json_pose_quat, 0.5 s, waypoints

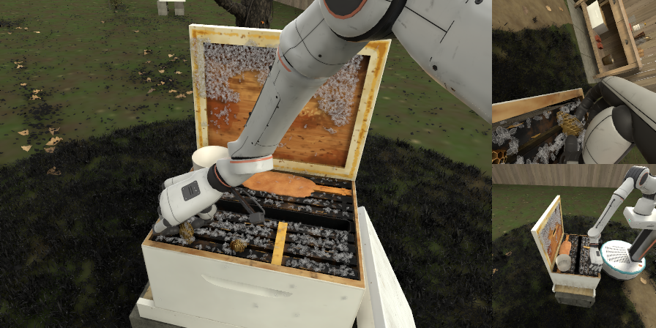R 524 528 638, 36 24 -90, -57 82 0, 14, tips 24 40 154, 25 90 156, 9 61 101, -14 57 90, -30 56 81. Camera -20 262 1220, 82 17 -55, 22 -98 2
{"arm": {"position": [0.524, 0.528, 0.638], "rotation": [0.214, -0.289, 0.931, 0.064], "gripper": 0.014, "thumb": [0.024, 0.040, 0.154], "index": [0.025, 0.090, 0.156], "middle": [0.009, 0.061, 0.101], "ring": [-0.014, 0.057, 0.090], "little": [-0.030, 0.056, 0.081]}}

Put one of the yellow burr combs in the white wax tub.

{"arm": {"position": [0.524, 0.527, 0.668], "gripper": 0.000, "thumb": [0.024, 0.044, 0.153], "index": [0.025, 0.086, 0.155], "middle": [0.009, 0.062, 0.094], "ring": [-0.014, 0.058, 0.084], "little": [-0.030, 0.058, 0.076]}}
